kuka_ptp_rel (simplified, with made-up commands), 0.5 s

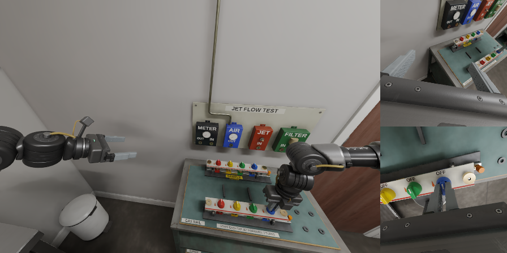R joints 102 64 -124 132 -69 -11 -10, 350 -393 139, 0 0 -100, -26 -96 0, 9. L joints 62 54 -37 125 -63 -5 -83, 535 181 387, 48 -73 -49, -83 -56 1, 110. Torso joints 804. Base. Camera 139 -12 720, 83 -11 -55, -14 -99 0

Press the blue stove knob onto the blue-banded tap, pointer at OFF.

R: PTP_REL {A1 -1.36, A2 -0.24, A3 -0.14, A4 -0.76, A5 0.92, A6 -1.00, A7 -0.66}
R: GRIP(0.0)
L: PTP_REL {A1 0.01, A2 -0.03, A3 -0.02, A4 -0.05, A5 -0.01, A6 0.00, A7 -0.03}
